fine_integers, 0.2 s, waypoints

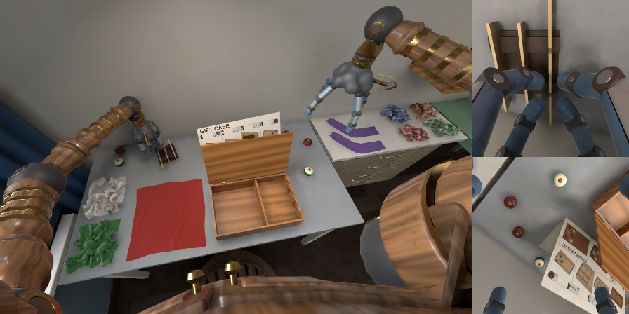R 584 -503 415, 0 0 -100, 0 100 0, 195, tips 0 -110 179, 109 0 179, 0 109 179, -109 0 179. L 800 305 95, 0 0 -100, -87 49 1, 30, tips 0 25 179, 24 0 179, 0 -25 179, -24 0 179. Base. Camera 108 -15 910, 55 -11 -83, -19 -98 0
58412,-50318,41462,3,-31389,-27,19540,0,-10958,17893,10938,2,17899,2,10938,17899,-10939,3,17899,80029,30529,9546,15890,-27068,-66,3001,0,2492,17945,2401,45,17897,-1,-2469,17860,-2416,42,17889,0,0,0

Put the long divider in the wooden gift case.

58414,-50294,41471,3,-31388,-19,19540,0,-10955,17894,10935,2,17900,2,10935,17900,-10935,3,17900,79957,30479,8671,15890,-27072,-60,3018,0,2561,17890,2417,22,17883,-2,-2522,17942,-2438,19,17878,0,22,3
